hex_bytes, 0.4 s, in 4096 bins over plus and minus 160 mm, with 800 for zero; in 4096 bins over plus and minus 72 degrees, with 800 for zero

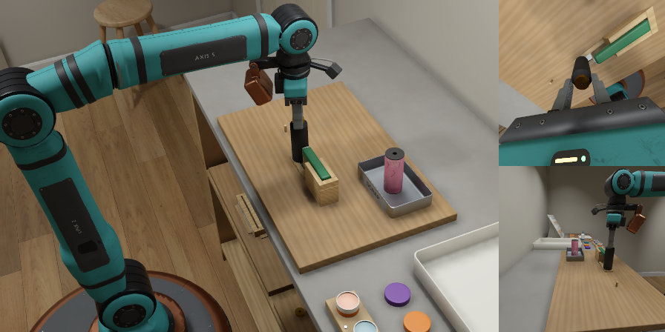R 21 884 1170, 0 100 0, -7 0 -100, 35. Camera 1033, -7 65 75, 99 10 0

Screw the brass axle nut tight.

8008008008017FF7F7FFF
